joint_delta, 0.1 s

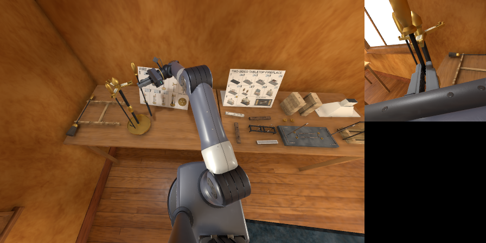R joints -18 67 42 78 99 -112, 560 399 365, -50 85 -14, 86 50 -1, 6. Torso joints 583. Base. Head 0 57. Camera 27 169 835, 53 -1 -85, 0 -100 1

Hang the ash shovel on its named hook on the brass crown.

R497501503502499496494 B500500500
